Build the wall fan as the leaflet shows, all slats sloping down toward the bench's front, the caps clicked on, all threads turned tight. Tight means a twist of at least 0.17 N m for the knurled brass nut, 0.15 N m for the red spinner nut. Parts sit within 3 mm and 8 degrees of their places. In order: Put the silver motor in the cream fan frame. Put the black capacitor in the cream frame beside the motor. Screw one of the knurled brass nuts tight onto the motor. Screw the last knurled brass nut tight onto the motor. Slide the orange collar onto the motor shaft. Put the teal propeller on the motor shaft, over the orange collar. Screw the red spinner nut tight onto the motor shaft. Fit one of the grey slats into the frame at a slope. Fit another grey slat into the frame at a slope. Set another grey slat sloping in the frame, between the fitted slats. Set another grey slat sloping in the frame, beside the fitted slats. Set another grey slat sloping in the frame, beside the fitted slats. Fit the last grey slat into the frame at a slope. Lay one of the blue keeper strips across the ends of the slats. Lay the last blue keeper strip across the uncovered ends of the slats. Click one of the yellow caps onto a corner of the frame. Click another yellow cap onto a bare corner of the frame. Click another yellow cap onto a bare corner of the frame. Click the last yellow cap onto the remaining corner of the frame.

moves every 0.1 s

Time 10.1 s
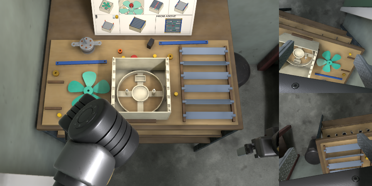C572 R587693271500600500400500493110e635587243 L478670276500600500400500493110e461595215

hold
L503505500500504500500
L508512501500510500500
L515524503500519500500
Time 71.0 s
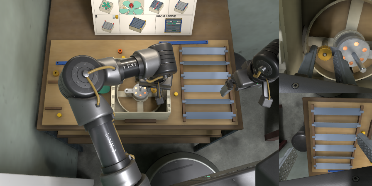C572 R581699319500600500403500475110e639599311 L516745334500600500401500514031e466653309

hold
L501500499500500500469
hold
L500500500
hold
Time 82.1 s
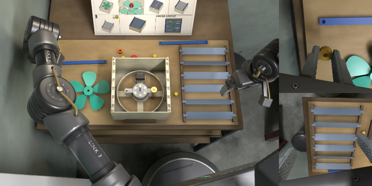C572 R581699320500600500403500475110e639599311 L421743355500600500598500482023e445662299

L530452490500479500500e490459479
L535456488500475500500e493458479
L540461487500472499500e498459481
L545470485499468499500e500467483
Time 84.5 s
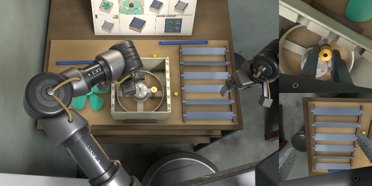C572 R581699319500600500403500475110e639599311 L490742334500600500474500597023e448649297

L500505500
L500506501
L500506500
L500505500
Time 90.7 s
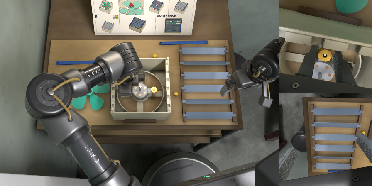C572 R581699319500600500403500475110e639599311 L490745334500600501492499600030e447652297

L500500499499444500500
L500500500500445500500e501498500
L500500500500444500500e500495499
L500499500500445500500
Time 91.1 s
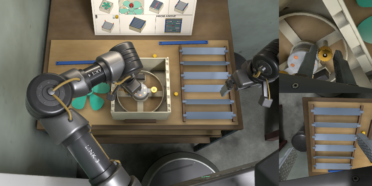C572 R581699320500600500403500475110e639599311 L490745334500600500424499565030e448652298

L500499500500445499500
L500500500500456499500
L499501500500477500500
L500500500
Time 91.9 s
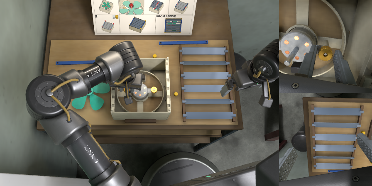C572 R581699319500600500403500475110e639599311 L490745334500600500401500511030e447654298

hold
hold
hold
L500500500500504500500
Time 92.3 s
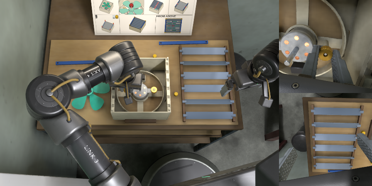C572 R581699319500600500403500475110e639599311 L490745334500600500401500511024e447654298

L500500500500522500500e502495500
L500500500500542500500
L500500500500553500500
L500500500500555500500e503491499
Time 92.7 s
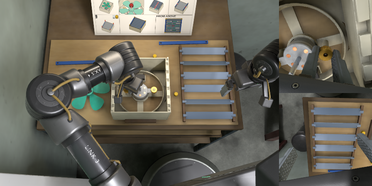C572 R581699319500600500403500475110e639599311 L490745334500600500417500557023e447653297

L499500500500556500500
L499500500500556500500
L499500500500556500500
L499500500500556500500e504492500
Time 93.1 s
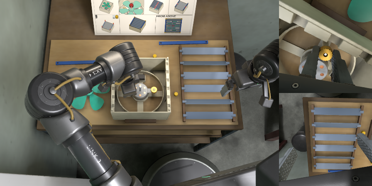C572 R581699319500600500403500475110e639599311 L491745334500600500473500596023e448650297

L499500500500556500500
L499500500500556501500
L499500500500556501500e504492500
L499500500500556500500
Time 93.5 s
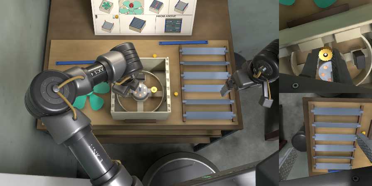C572 R581699319500600500403500475110e639599311 L491745334500600500549500587023e450647297

L499500501500556500500e505491500
L499500501501556500500
L500500501501556500500
L500500501500556500500e499502500
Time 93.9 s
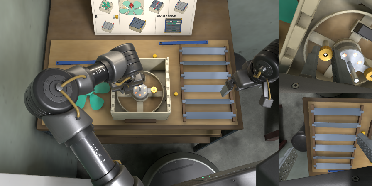C572 R581699319500600500403500475110e639599311 L490745334500600500599500517023e452644297

L500500501500556500500
L500500501500556500500
L500500501501557500500e499501500
L500500501501556500500
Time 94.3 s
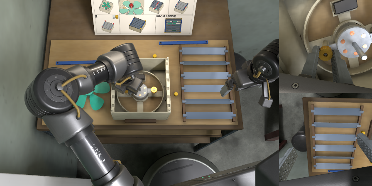C572 R581699319500600500403500475110e639599311 L490745334500600500581500441023e452644297

L500500501500556500500
L500500500500556500500
L500500500500556500500e497504499
L500500500500556500500
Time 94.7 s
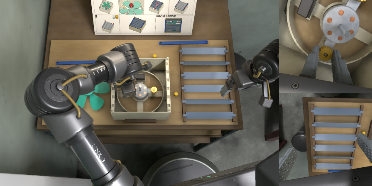C572 R581699319500600500403500475110e639599311 L490745334500600500516500401023e452644297

L500500500500556500500
L500500500500556500500
L500500500500556500500
L500500500500552500500
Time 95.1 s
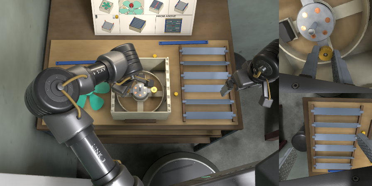C572 R581699319500600500403500475110e639599311 L490745334500600500440500420023e452643297

L500500500500534500500e504493500
hold
hold
L500500500500500500500
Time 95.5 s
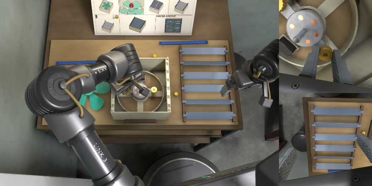C572 R581699319500600500403500475110e639599311 L490745334500600500419500441023e453641297

hold
L500500500500500500510
L500500500500500500507
hold
hold
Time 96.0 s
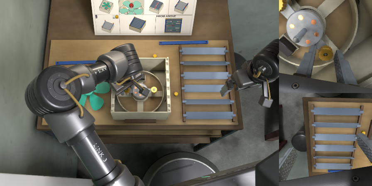C572 R581699319500600500403500475110e639599311 L490745334500600500419500441030e454641297

L500500500500488500500
L500500500500467500500
L500500500500451500500
L500500500500445500500
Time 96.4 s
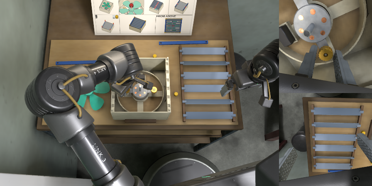C572 R581699319500600500403500475110e639599311 L490745334500600500448500415030e452643297

L500500500500444500500e495506499
L500500500500444500500
L500499500500444500500
L500500500500445500500
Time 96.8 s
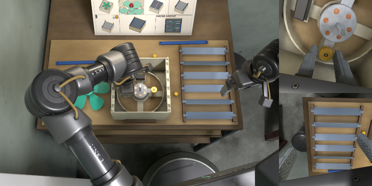C572 R581699319500600500403500475110e639599311 L490745334500600500514500401030e450646297

L500500500500444500500e496506500
L500500500500444500500
L500500500500444500500
L500500499500444500500
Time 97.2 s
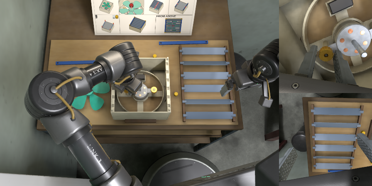C572 R581699319500600500403500475110e639599311 L490745334500600500586500449030e449650297

L500500500500445500500e498505500
L500500500500444500500
L500500500500444500500
L500500500500444500500
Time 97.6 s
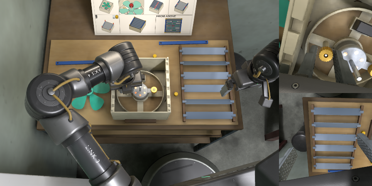C572 R581699319500600500403500475110e639599311 L490745334500600500597499525030e447652297

L500500500500444500500e499505501
L500500499500445500500e502499501
L500500499500445500500e503493500
L501500500500445500500
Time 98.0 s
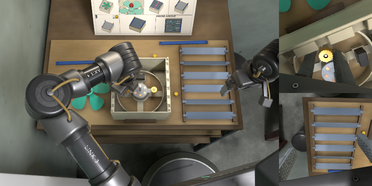C572 R581699319500600500403500475110e639599311 L490745334500600501551499586030e447652297

L501499500500443500500
L500500500499444500500e500502501
L499500500500444500500e502495500
L500500500500444500500
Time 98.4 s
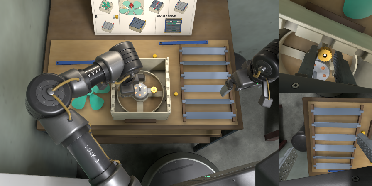C572 R581699320500600500403500475110e639599311 L490745334500600500474500597030e447652298

L501500499500444500500e499503500
L500500500500445500500
L500500500500444500500e501497500
L500500500500444499500e501495499
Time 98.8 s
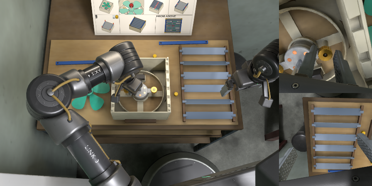C572 R581699319500600500403500475110e639599311 L490745334500600500413500550030e447653298

L500499500500456500500
L500499499500477500500
L500500500
hold
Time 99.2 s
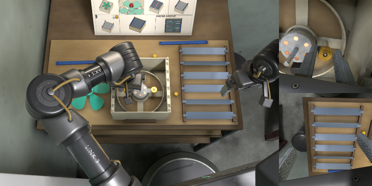C572 R581699319500600500403500475110e639599311 L490745334500600500401500511030e447653297

L500500500
L500500500500500500469
hold
hold
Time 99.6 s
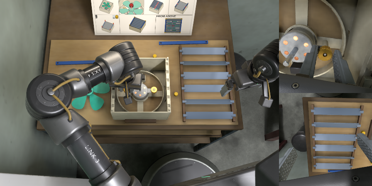C572 R581699319500600500403500475110e639599311 L490745334500600500401500511024e447653297

hold
hold
hold
L499499500500504500500
L499500500500522500500
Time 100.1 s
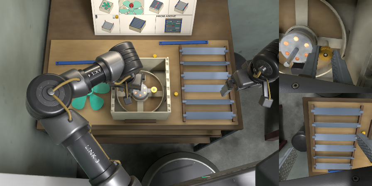C572 R581699319500600500403500475110e639599311 L490745334500600500401500516023e447653297

L499500500500542500500
L499500500500553500500e504491500
L499500500500556500500
L499500500500556500500
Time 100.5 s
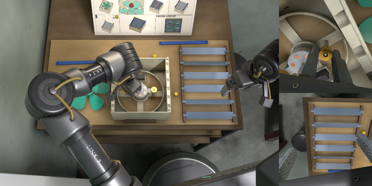C572 R581699319500600500403500475110e639599311 L491745334500600500438500578023e448650297

L499500500500556500500
L499500500500556500500e505491500
L499500500500556501500
L499500500500556501500
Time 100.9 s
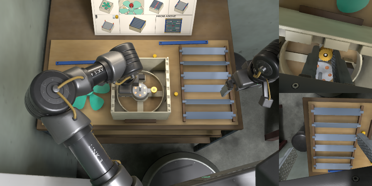C572 R581699319500600500403500475110e639599311 L491745334500600500512500599023e450648297

L499500500500556500500
L499500500500556500500e504491499
L499500501501557500500
L499500501501556500500e502496500
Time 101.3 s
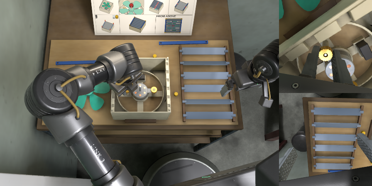C572 R581699319500600500403500475110e639599311 L491745334500600500580500561023e451645297

L499500501501555500500e499501500
L499500501501555500500
L499500501501556500500
L499500501501556500500e501500500
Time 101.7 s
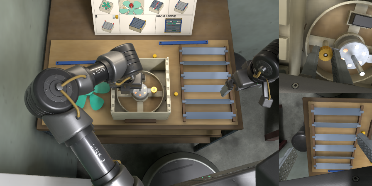C572 R581699319500600500403500475110e639599311 L490745334500600500599500487023e452644297

L499500501500557500500e498503500
L500500501500556500500
L500500501501556500500
L500500501501556500500e499501499
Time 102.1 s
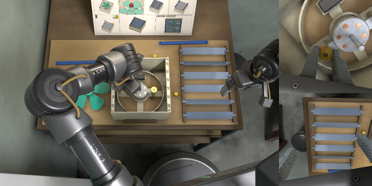C572 R581699319500600500403500475110e639599311 L490745334500600500560500420023e452644297

L500500501500555500500
L500500501500556500500
L500500500500557500500
L500500500500556500500e498503500
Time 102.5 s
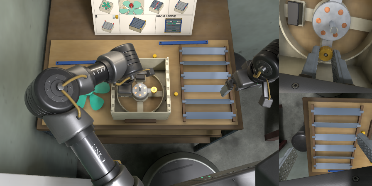C572 R581699319500600500403500475110e639599311 L490745334500600500485500401023e452644297

L500500500500556500500
L500500500500555500500
L500500500500552500500
L500500500500534500500
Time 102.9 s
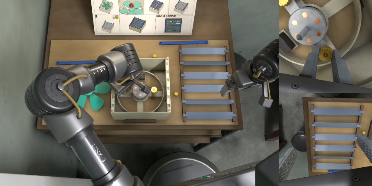C572 R581699319500600500403500475110e639599311 L490745334500600500422500437023e452644297

L500500500500514500500
hold
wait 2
L500499500500500500510
L500499500500500500507
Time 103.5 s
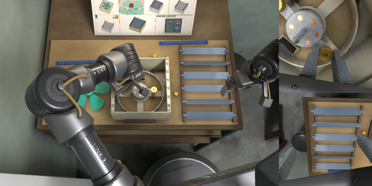C572 R581699319500600500403500475110e639599311 L490745334500600500419500442023e453643297

hold
hold
L500500500500488500500
L500500500500467500500
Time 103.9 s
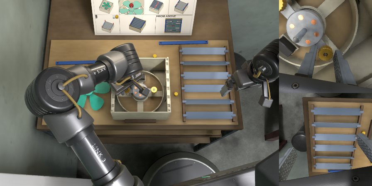C572 R581699319500600500403500475110e639599311 L490745334500600500422500437030e452643297

L500500500500451500500
L500500500500445500500
L500500500500444500500e496505500
L500500500500443500500
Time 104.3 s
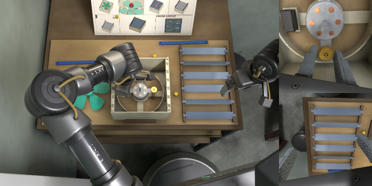C572 R581699319500600500403500475110e639599311 L490745334500600500484500401030e450646297

L500500500500444500500
L500501500500444500500
L500500500500445500500
L500500499500444500500e498505500
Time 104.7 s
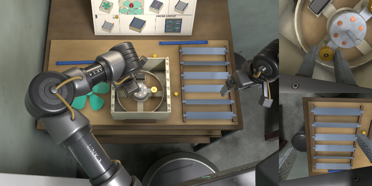C572 R581699319500600500403500475110e639599311 L490745334500600500559500419030e449650297

L500500500500443500500
L501500500500444500500
L500500500500444500500
L500500500500444500500e498505500
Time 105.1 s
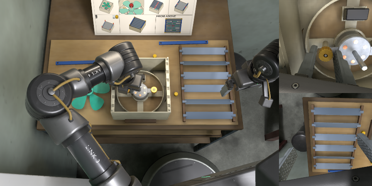C572 R581699319500600500403500475110e639599311 L490745334500600500599500486030e447653297

L500500500500444500500
L501500499500445500500e501500501
L500500499500445500500e502495500
L500499500500444500500
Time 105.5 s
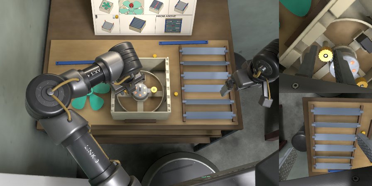C572 R581699319500600500403500475110e639599311 L490745334500600501580499560030e447653297

L500500500500444500500
L500500500499444500500e500503501
L500500500499444500500e503495501
L500499500500444500500
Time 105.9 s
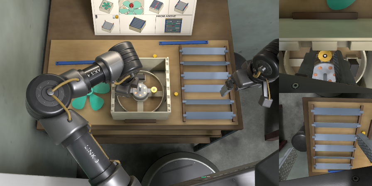C572 R581699319500600500403500475110e639599311 L490745334500600500513500599030e447653298

L501499500500444500500e498501499
L500500499500444500500
L499500500500445500500e502496500
L499501500500444500500
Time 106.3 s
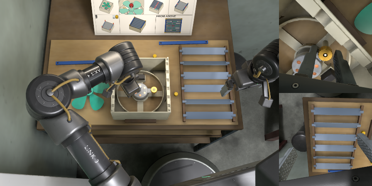C572 R581699319500600500403500475110e639599311 L490745334500600500439500579030e447653297

L500500500500444500500e501498500
L501500499500443500500
L501500500500455500500
L500500500500477500500
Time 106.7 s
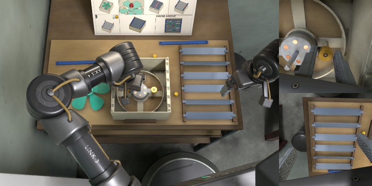C572 R581699319500600500403500475110e639599311 L490745334500600500401500517030e447654298

hold
hold
hold
L500500500500500500469
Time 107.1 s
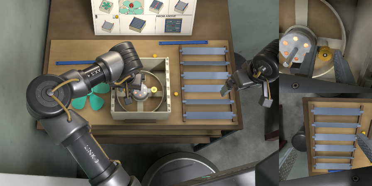C572 R581699319500600500403500475110e639599311 L490745334500600500401500511030e447654298

hold
L500500500
hold
L499500500500512500500
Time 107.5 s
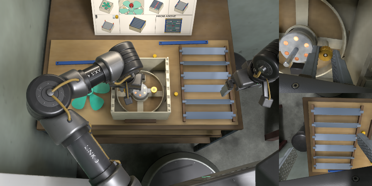C572 R581699319500600500403500475110e639599311 L490745334500600500401500512023e447654298

L499500500500533500500
L499500500500549500500e503493500
L499500500500555500500
L499500500500556500500
